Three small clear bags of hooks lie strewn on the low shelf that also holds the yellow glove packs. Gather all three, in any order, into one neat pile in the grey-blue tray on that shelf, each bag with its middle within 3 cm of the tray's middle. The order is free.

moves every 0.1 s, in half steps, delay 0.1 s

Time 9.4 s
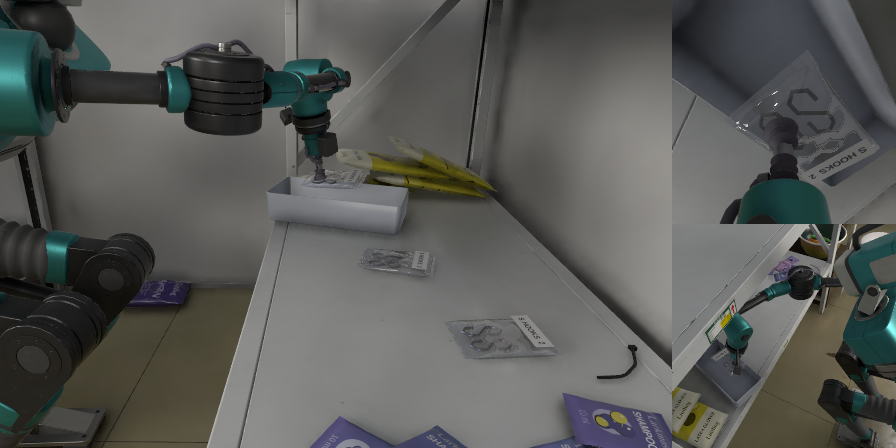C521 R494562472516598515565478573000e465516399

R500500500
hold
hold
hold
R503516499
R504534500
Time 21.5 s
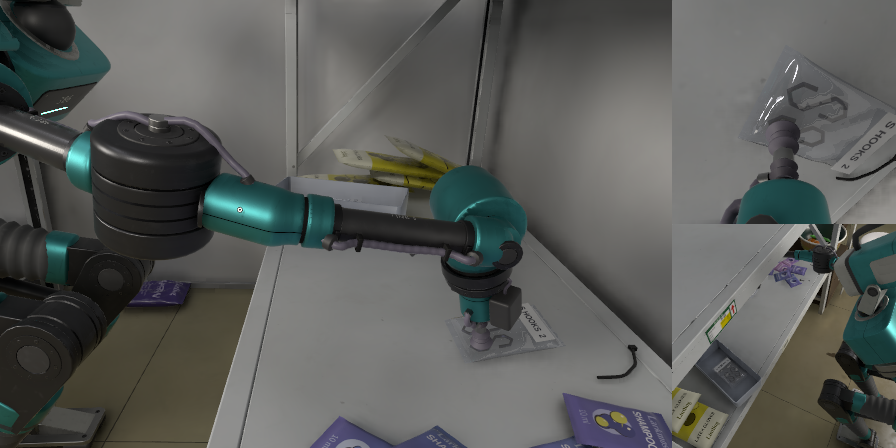C521 R543581366523595519563471571000e465528340

R484442537502502501500
R472442560501504503500
R462450575501506503500
R460462585501508503500
R457476590501508503500
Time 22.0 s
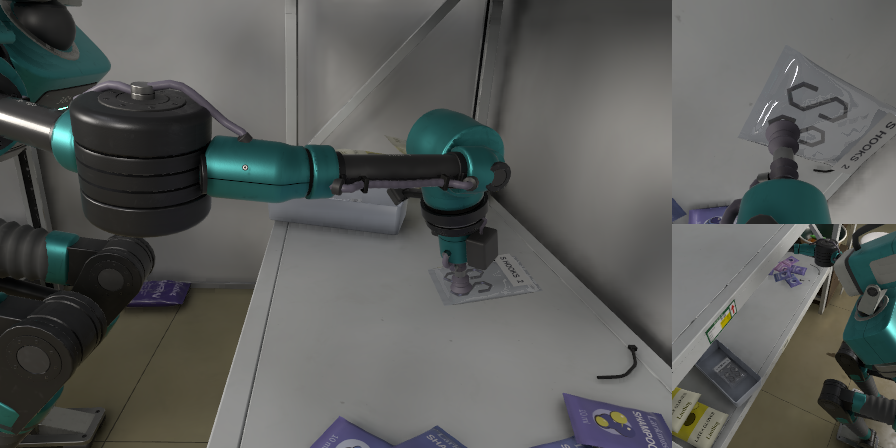C521 R536567380523596518566471569000e465520337

R456482592501508503500e514482525
R456488592501510503500
R457492595503512504500
R457496595502512505500
R456498592500510504500
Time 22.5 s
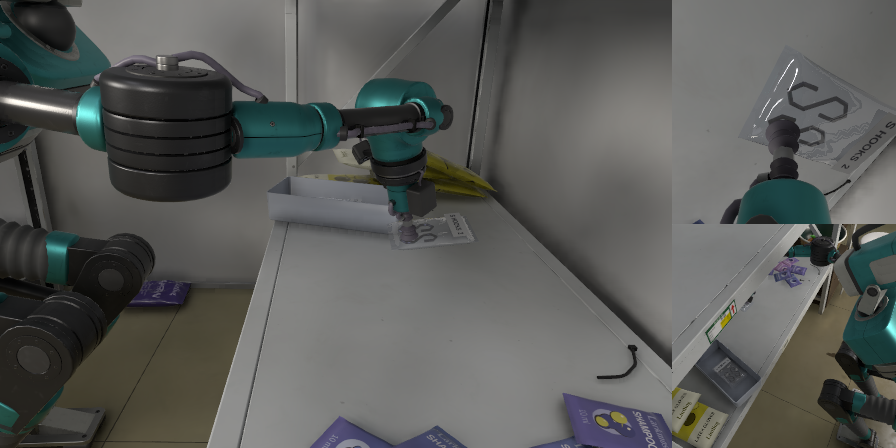C521 R525563403522596517573472563000e468517343

R455498594501510503500
R456500592503512504500
R456500592503512504500
R455500594501510503500
R455500594501510503500
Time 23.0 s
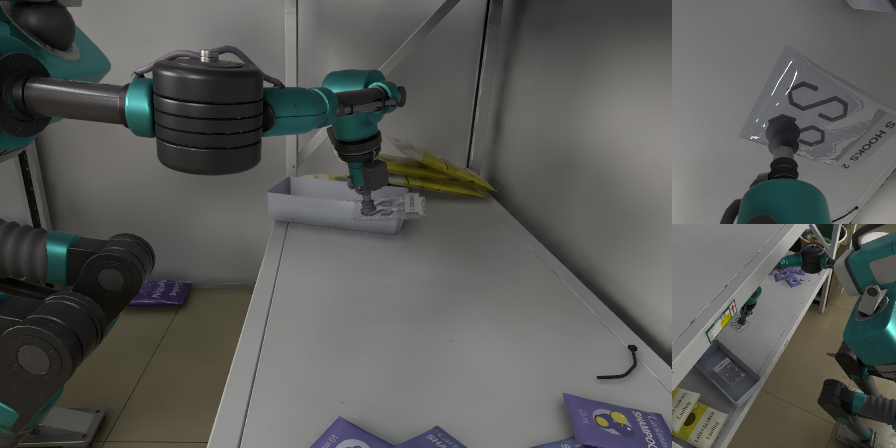C521 R511563432520597515581475554000e472516364

R458500593501510503500
R458500593501508503500
R456500592501508503500
R456498592502508501500
R458498588502506501500
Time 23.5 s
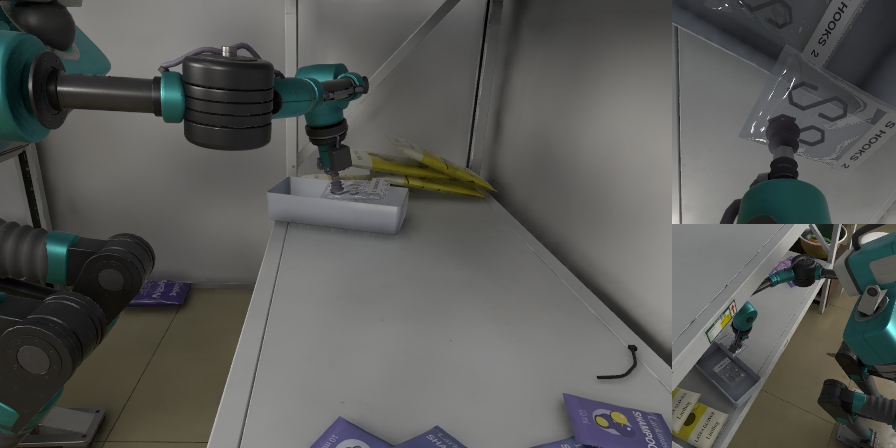C521 R501563455518597514585477547000e471516382

R467500571
R474500552
R486500529
hold
hold
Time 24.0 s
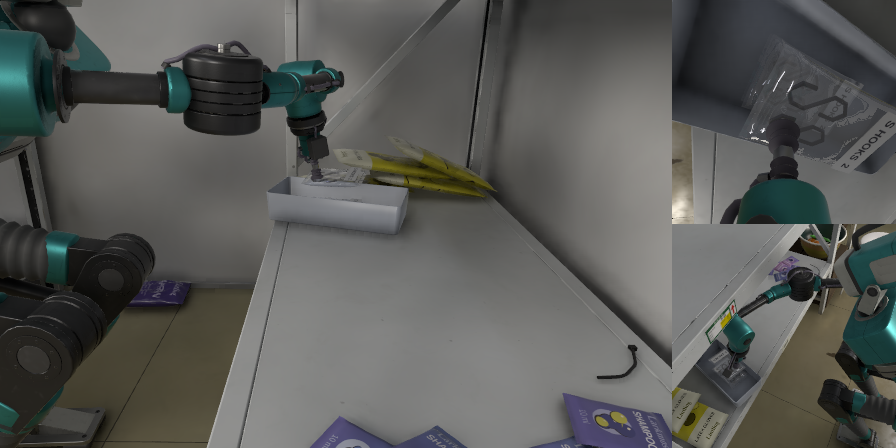C521 R492563472518597514587478544000e466516398

hold
R500516500500498500500
R502530501500496500500
R501534503
R500532500
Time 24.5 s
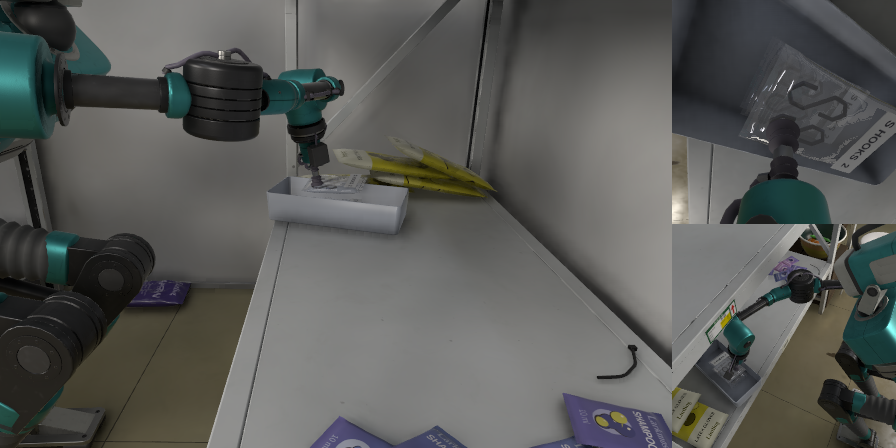C521 R493568472518597514586478546000e465519399

R500526500
R500516500500500500530
R500508500
hold
hold
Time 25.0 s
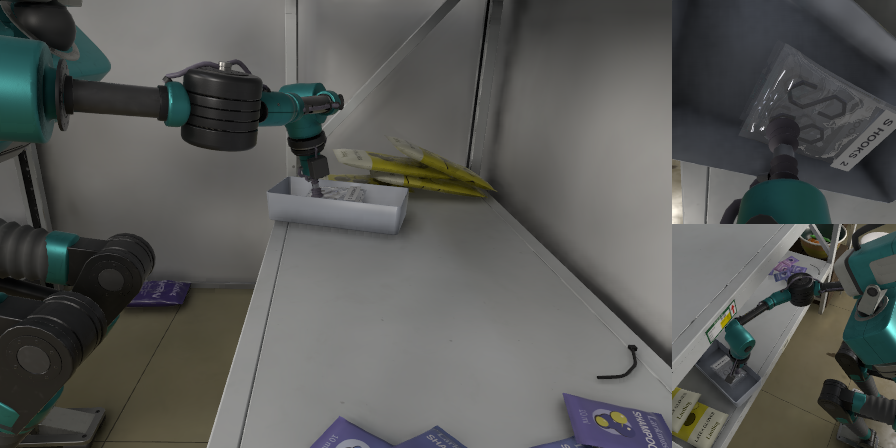C521 R493572472518597514586478546040e465521399

hold
hold
R500478500
R498452499
R496428496
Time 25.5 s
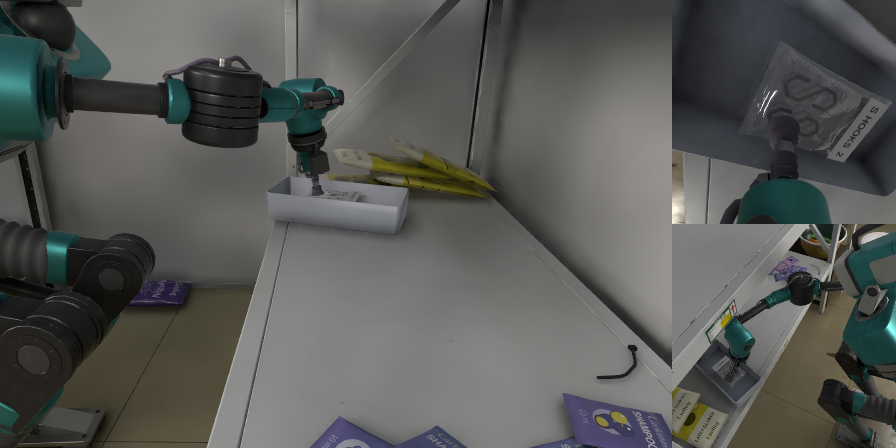C521 R492567472518597514586478546040e466518398

R490412488
R477412475
R463424461
R451452446
R441482435
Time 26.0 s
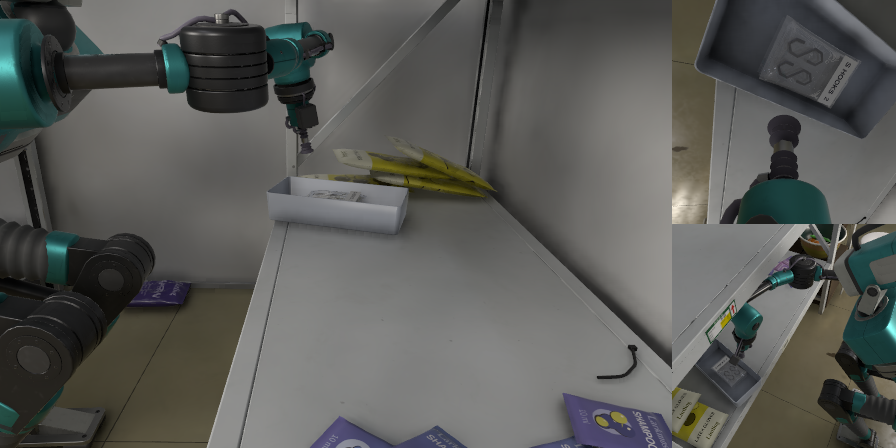C521 R484546464518597514586477546040e470507387

R447498440
R460502455
R478502478
hold
R500500500
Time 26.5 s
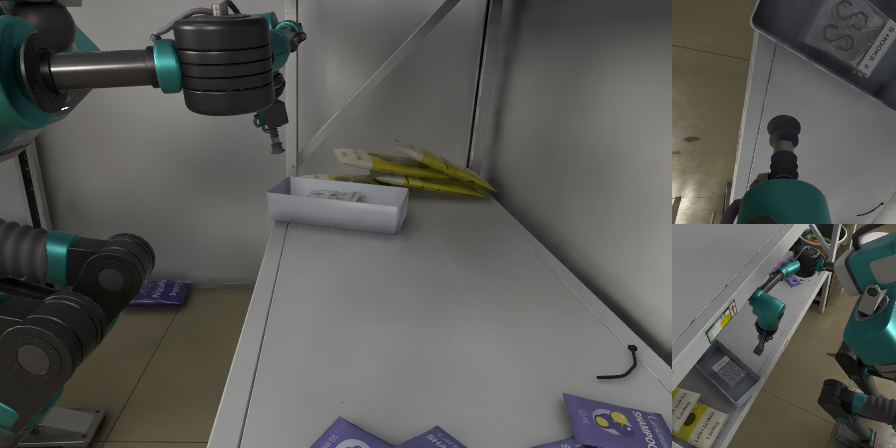C521 R476546454518597514586477546040e472507378

hold
hold
hold
hold
hold
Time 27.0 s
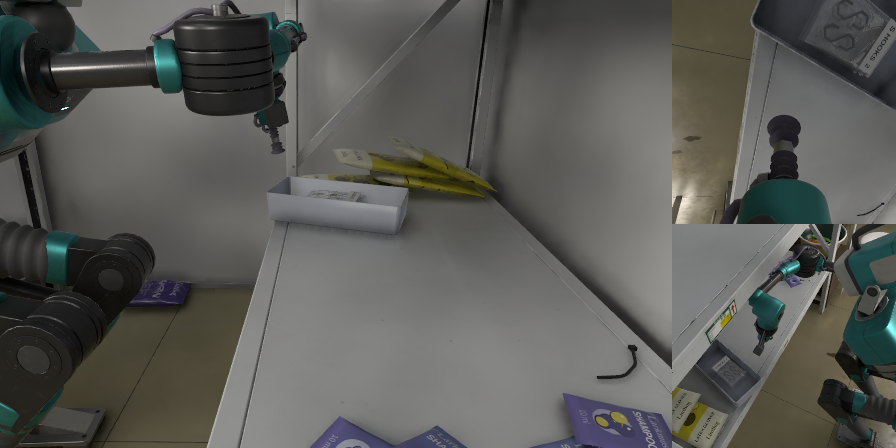C521 R476546454518597514586478546040e472507378

hold
hold
hold
hold
hold
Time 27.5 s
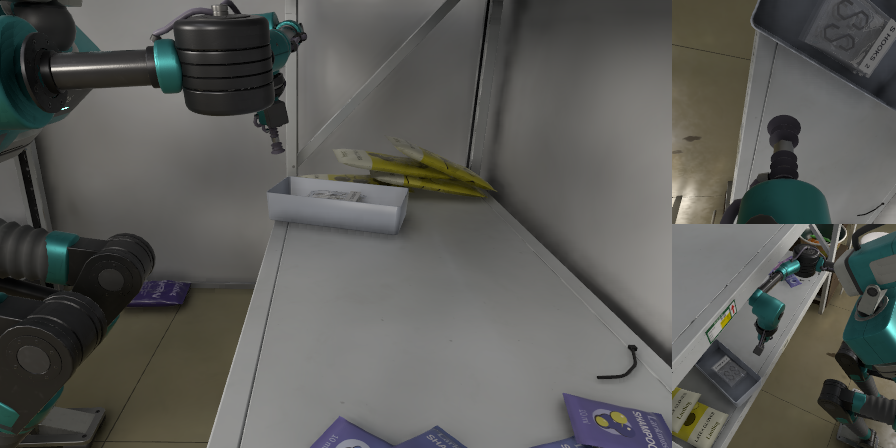C521 R476546454518597514586478546040e472507378

done
